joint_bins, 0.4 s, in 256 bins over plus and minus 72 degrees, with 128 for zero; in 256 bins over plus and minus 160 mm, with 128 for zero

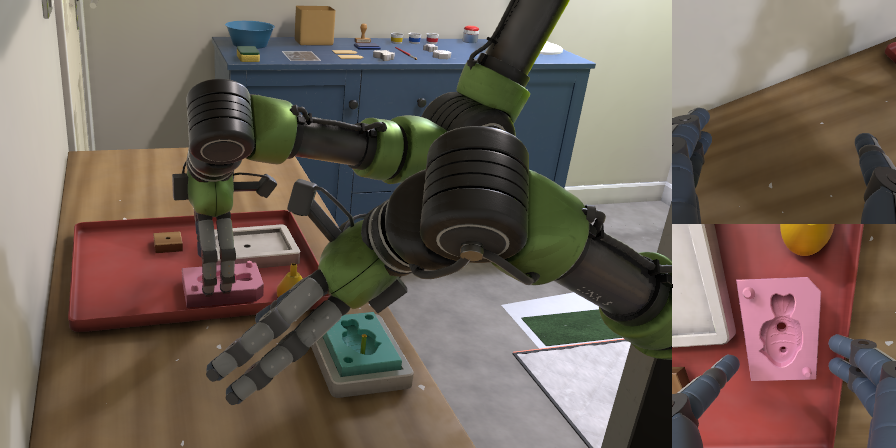R joints -11 18 86 -42 -105 -94, 575 -194 46, 0 0 -100, -9 100 0, 81, tips 0 -50 145, 12 48 146, -12 49 146. L joints 4 -1 122 43 -95 57, 569 161 167, 74 -9 -67, -34 -91 -25, 126, tips 0 75 145, 12 -74 147, -12 -74 147. Torso joints 684. Base. Camera 649 675 532, -24 -87 -43, -97 24 6

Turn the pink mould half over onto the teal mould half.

128 128 123 129 130 134 164 128 128 128 128 128 128 128 128 128 128 128 128 128 128 128 255 128 128 128 128 128 128 128 128 128 128 128 128 128
